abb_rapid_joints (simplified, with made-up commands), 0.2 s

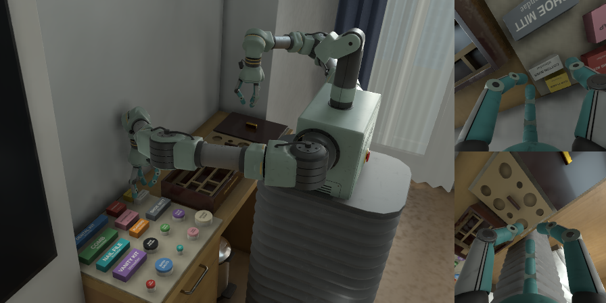R joints 108 64 -95 115 -119 119 -9, 419 -338 227, 0 0 -100, -94 -34 0, 26, tips 0 -21 147, 18 10 147, -18 10 147. L joints 86 15 -99 58 126 -100 -14, 601 109 57, -9 -1 -100, -3 100 -1, 48, tips 0 69 147, 12 -7 147, -12 -7 147. Torso joints 362. Base. Camera -150 1165 985, 34 -78 -52, -90 -42 5
T_ROB_R: MoveAbsJ [108.0,64.3,-95.2,115.2,-118.8,118.7,-9.0], v10, fine, tool0;
T_ROB_R: g_MoveTo 25.9;
T_ROB_R: Set_thumb [0.0,-21.3,146.8];
T_ROB_R: Set_index [18.1,10.3,146.8];
T_ROB_R: Set_middle [-18.0,10.3,146.8];
T_ROB_L: MoveAbsJ [86.0,14.7,-98.6,58.4,126.4,-99.9,-14.3], v10, fine, tool0;
T_ROB_L: g_MoveTo 47.8;
T_ROB_L: Set_thumb [0.0,68.7,146.6];
T_ROB_L: Set_index [11.6,-6.9,146.6];
T_ROB_L: Set_middle [-11.6,-6.9,146.6];
Set_torso [361.6];
Set_base [0.0,0.0,0.0];

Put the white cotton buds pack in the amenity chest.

T_ROB_R: g_MoveTo 26.2;
T_ROB_R: Set_thumb [0.0,-21.8,146.9];
T_ROB_R: Set_index [18.4,10.3,146.9];
T_ROB_R: Set_middle [-18.4,10.4,146.9];
T_ROB_L: MoveAbsJ [84.2,14.5,-98.4,57.8,124.4,-98.2,-15.4], v80, fine, tool0;
T_ROB_L: Set_thumb [0.0,69.2,146.6];
T_ROB_L: Set_index [11.4,-6.9,146.5];
T_ROB_L: Set_middle [-11.4,-6.9,146.5];
